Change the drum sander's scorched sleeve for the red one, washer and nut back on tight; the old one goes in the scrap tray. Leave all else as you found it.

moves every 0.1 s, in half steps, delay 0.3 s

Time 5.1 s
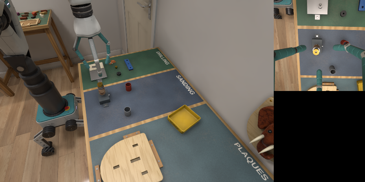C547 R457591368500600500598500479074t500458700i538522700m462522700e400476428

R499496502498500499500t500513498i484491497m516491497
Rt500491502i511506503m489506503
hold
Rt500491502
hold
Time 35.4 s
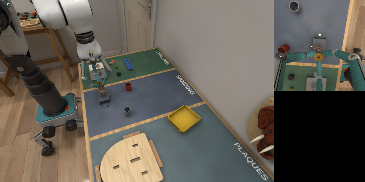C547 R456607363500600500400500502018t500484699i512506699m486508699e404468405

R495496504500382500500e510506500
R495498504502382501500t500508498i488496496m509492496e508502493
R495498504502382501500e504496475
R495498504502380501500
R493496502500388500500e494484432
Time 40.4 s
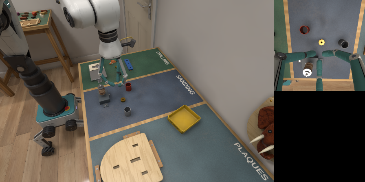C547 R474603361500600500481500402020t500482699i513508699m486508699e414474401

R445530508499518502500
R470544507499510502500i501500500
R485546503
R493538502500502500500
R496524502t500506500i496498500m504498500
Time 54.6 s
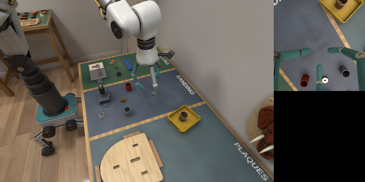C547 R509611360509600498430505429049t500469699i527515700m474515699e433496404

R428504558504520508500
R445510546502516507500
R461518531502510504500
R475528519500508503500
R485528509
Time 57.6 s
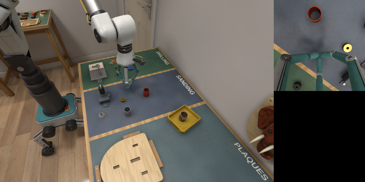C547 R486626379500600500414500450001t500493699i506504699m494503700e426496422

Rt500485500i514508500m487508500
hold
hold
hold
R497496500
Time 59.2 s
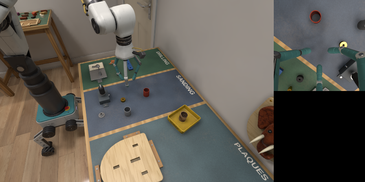C547 R486618379500600500414500450049t500469699i527516699m474515700e423492423

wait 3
R499498502
hold
R499498502
hold
hold
R512498494
R530498488
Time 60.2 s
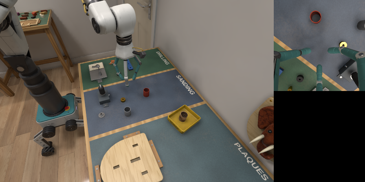C547 R486618379500600500414500450049t500469699i527516699m474515700e423493423

R551498476
R569496470
R578496464
R578496464
R566496470
R547496478
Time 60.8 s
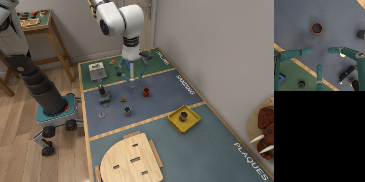C547 R494618375500600500414500450049t500469699i527516699m474515700e428497419

R524496488
R509496495
hold
hold
hold
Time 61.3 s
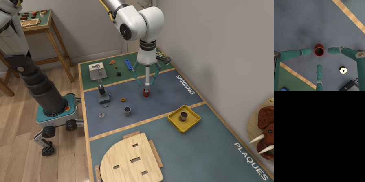C547 R508618369500600500414500450049t500469699i527516699m474515700e436504411

R498510503t500504500i496498500m504498500
R498522503t500504499i495497499m506497499
R498534503t500501500i499499500m502499500
R497534500t500504500i497498500m503498500
R497528500i497498501m503498501
R497522500t500504500
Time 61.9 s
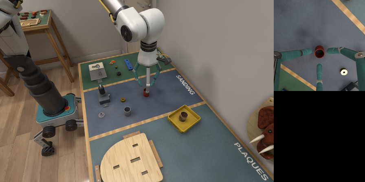C547 R509620369500600500414500450042t500472699i524514699m477514699e436505411

Rt500504500i496498500m504497500
Rt500504501i495497500m505497500
Rt500504501m505497500
R496496502t500505500i496498500m505497500
Rt500504498i496498498m505498498
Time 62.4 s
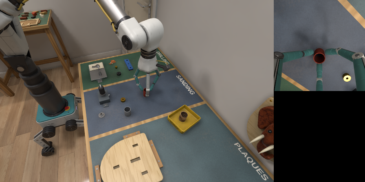C547 R509626368500600500414500450032t500477699i520511700m481511700e438509410

Rt500507497i490495496m510495496
R499492502i490494496
R499484502m509494496
R497468500i491495497
R496454502m509494497
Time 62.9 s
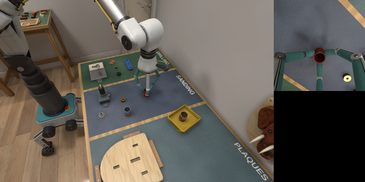C547 R509626369500600500414500450026t500481699i517510699m484509700e438509410

R496428502500496500500
R496406502500490500500
R487390500500484500500
R470388500500480500500
R441406495500478500500
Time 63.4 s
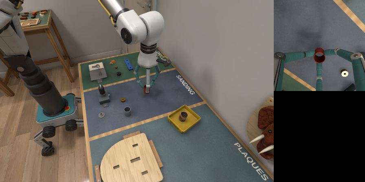C547 R509619369500600500414500449025t500481699i517510699m484509699e436505411

R415428492500476500500
R392460492502474501500
R383480491500472503500
R378494491499472502500e440438496
R377496489499474502500e439440494
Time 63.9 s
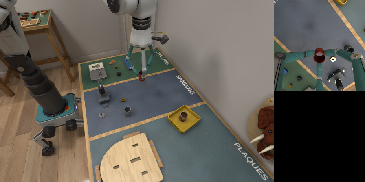C547 R500597368501600500423501437025t500481699i517510699m484509699e425490413

R379496490500476500500e439446491
R386498490500478500500e445454490
R404502494499482502500
R421504494499486502500
R442516496500488503500
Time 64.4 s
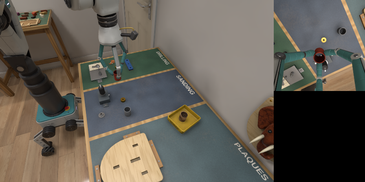C547 R474595365501600500437501422025t500481699i517510699m484509699e410475414

R460528497
R478538498499494502500
R490540500
R496526502500498500500
R496512502
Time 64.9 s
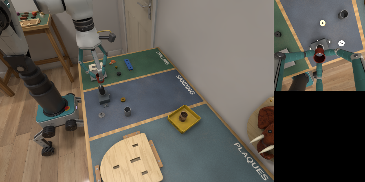C547 R457598364500600501447500415025t500481699i517510699m484509699e401468411

hold
hold
hold
R496502502
R496508502
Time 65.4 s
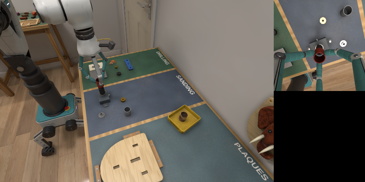C547 R456604363500600501448500415025t500481699i517510699m484509699e404469408

R496512502i490496498m510495497
R497516500
R497520500
R497526500
R497532500
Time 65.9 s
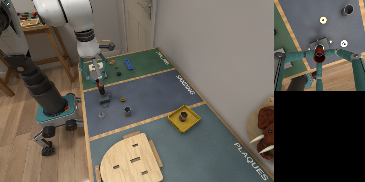C547 R456606364500600501448500415025t500481699i517510699m484509699e405469408

R496536502
R497532500
R499524502t500504499i493496498m507496498
R499512502498498499500t500501499i498499499m502499499
Rt500499500i501500500m499500500
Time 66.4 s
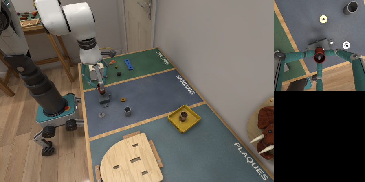C547 R456613364499600501448500415025t500481699i516510700m484509700e408471404

R496498502t500499500i501501500m499501500
R496498502500498500500t500498500i502501500m499501500
Rt500498500i502501500m498501500
Rt500495500i505503500m495503500
Ri504502500
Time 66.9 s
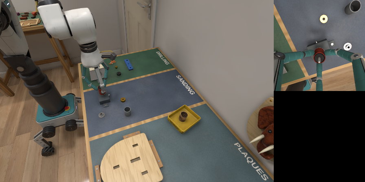C547 R456616364500600500449500414029t500479699i518511700m483510700e410471402

hold
R499496502
R499490502
R497484500
R497480500
R497478500
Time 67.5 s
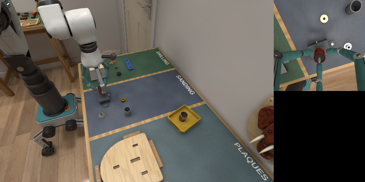C547 R456616364500600500449500414039t500474699i523513700m478513700e410471402

R499466502
R497452500t500502501i497498500m503498500
R498440496t500501500i497498499m503498499e478492526
R497438488t500506498i491495497m509495497e481492518
R499452472500496500500t500501500i499499500m501499500e494494495
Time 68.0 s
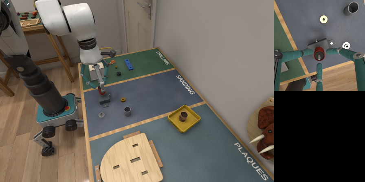C547 R456612364500600500449500414040t500474699i523513700m478513700e408470404

R499470452500492500500t500504499i495497499m505497499e509498472
R502492428500484500500t500499501i503502501m497502501e533512460
R504508412500480500500i502501501e546518444
R504536410500474500500e554522420
R504560417500472500500m498501501
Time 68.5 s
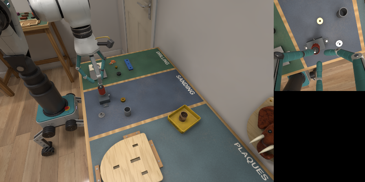C547 R456601359500600500451500413028t500478699i517510699m483510699e403468406

R501586440500472500500
R500596467498476499500
R499584489498482499500e535530416
R496560499
R496532502
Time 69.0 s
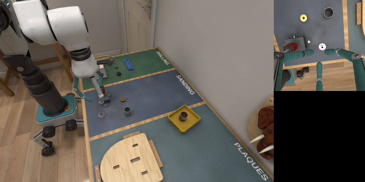C547 R457610340499600501469501405032t500477699i519511700m480511700e414472388

hold
R498500503
hold
hold
R499508502t500502500i497498500m503498500
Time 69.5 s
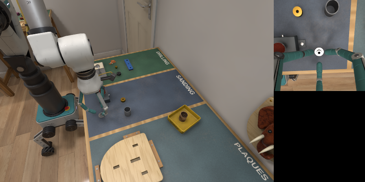C547 R457624339499600500477500403032t500477699i519511700m480512700e418476377

R496520502t500504500i496498500m504497500
R496528502t500504500i497498500m504498500
R497528500t500504499i495497498m506497498
R499522502t500501500i499500500m501500500
R499518502t500501500i498499500m502499500
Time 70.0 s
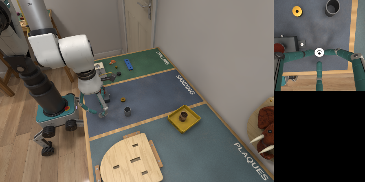C547 R457625339500600500476500403027t500479699i517510700m483510700e419476375

R499510502500498500500t500503501i498499501m502498501
R497502500500496500500i496498500m504498500
Rt500504500i496498500m500500501
Rt500505500i496497500m500501500
Rt500505500i500499500
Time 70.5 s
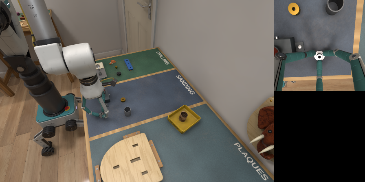C547 R457631339500600500477500403019t500483699i513508699m486508699e421479371

R496500502t500501499i497498499m504499499
Rt500505498i492495497m509495497
Rt500506497i490494496m510494496
R496494502
R496486502
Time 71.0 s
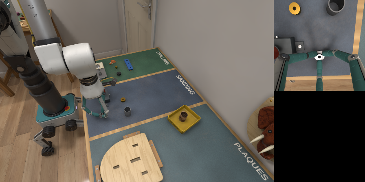C547 R457631339500600500478500402016t500487700i512508700m486508700e421479371

R497470500
R499454502i494496498
R499428502500494500500t500504499i496497499m505496499
R498406503500486500500e465466552
R496388512500478500500e454460560
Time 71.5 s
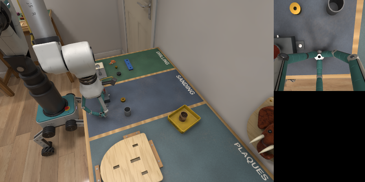C547 R457629339499600500478500402012t500488699i510506699m489507699e420478372

R496386528500472500500e448460561
R494404556500468500500e450464562
R493428581500466500500
R492460595500468500500
R493482591500474500500
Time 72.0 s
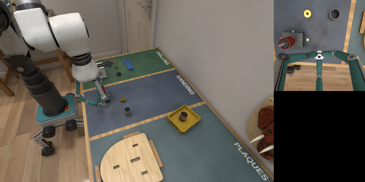C547 R457609341500600500490500401012t500488699i510506699m489506699e410469384

R494498574502482501500
R495506552502488501500
R497516533
R497524520500496500500
R497520510i496497499m505495498
